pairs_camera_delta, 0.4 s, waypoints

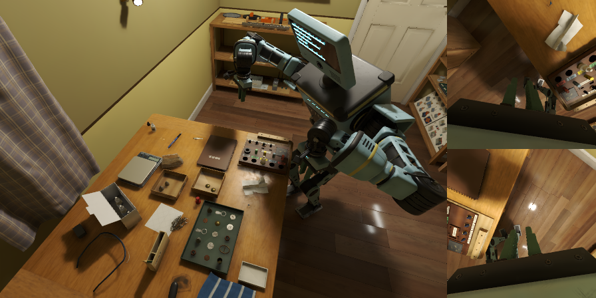R 96 -269 1197, 0 69 73, -39 -67 63, 19. L 304 93 850, 0 69 72, -38 -67 64, 19. Base. Camera 843, 0 -69 -72

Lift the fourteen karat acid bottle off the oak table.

R: position x=+0 y=+0 z=+1 rotation rx=-0.1 ry=+0.0 rz=+0.0 | L: position x=+0 y=-1 z=+0 rotation rx=-0.1 ry=+0.0 rz=+0.0 | base forward=+3 left=-35 turn_left=+4.6
